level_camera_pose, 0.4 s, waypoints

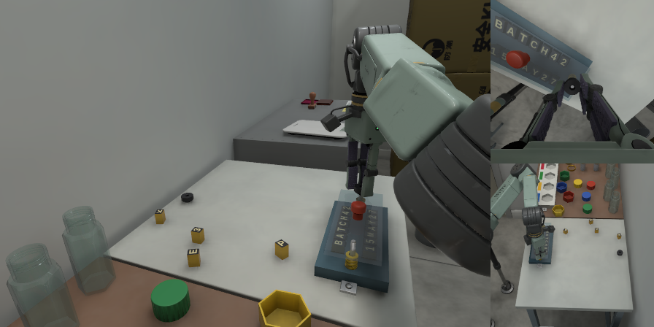R 214 259 536, 0 100 0, -12 0 99, 26. Base. Camera 332, -2 36 93, 100 5 0
R554565384500600500488500599026 B500500500

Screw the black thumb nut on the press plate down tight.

R554565384500600500574500567023 B500499500
